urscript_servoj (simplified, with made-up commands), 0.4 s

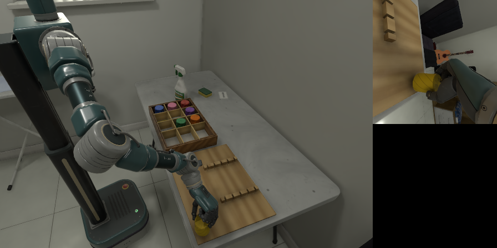R joints -10 73 -33 86 19 -66 86, 281 -614 79, -39 -26 -88, 52 -85 2, 29, tips 15 16 125, 15 75 125, 6 44 70, -10 41 63, -21 39 57. Torso joints 832. Base. Camera 47 -879 815, 41 66 -63, 85 -53 0
servoj([-0.1676, 1.2671, -0.5774, 1.4950, 0.3324, -1.1585, 1.5097])
rq_move(179)
set_thumb([0.015, 0.016, 0.125])
set_index([0.015, 0.075, 0.125])
set_middle([0.006, 0.044, 0.070])
set_ring([-0.010, 0.041, 0.063])
set_little([-0.021, 0.039, 0.057])
set_torso([0.832])
set_base([0.000, 0.000, 0.0000])

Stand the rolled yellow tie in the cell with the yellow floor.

servoj([-0.2566, 1.4780, -0.5370, 1.6681, 0.4744, -1.1822, 1.5776])
rq_move(186)
set_thumb([0.015, 0.018, 0.125])
set_index([0.015, 0.074, 0.125])
set_middle([0.006, 0.044, 0.071])
set_ring([-0.010, 0.041, 0.064])
set_little([-0.021, 0.039, 0.058])
